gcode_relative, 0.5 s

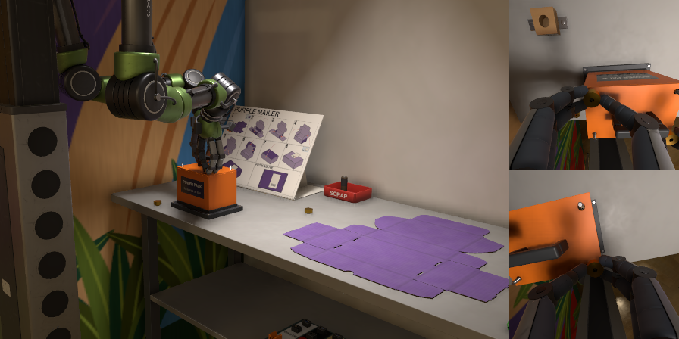R 383 -63 945, 0 -1 -100, -11 -99 1, 15, tips 0 -17 145, 12 15 146, -12 15 146. L 463 61 944, 1 1 -100, -15 -99 -1, 15, tips 0 15 144, 12 -17 146, -12 -16 146. Base. Camera -584 -1236 1285, 68 70 -22, 72 -70 1

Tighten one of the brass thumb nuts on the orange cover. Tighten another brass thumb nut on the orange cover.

T1 G91 G1 X0.2 Y0.4 Z0.9 A0.4 B0.0 C-12.4 S0.2
T1 M100 (thumb) 0.0 -2.5 0.4
T1 M100 (index) 0.0 2.2 0.1
T1 M100 (middle) 0.0 2.2 0.3
T2 G91 G1 X-1.0 Y0.3 Z1.0 A0.0 B0.2 C-12.7 S0.0
T2 M100 (thumb) 0.0 -1.7 -0.8
T2 M100 (index) 0.0 1.4 -0.8
T2 M100 (middle) 0.0 2.3 -1.8
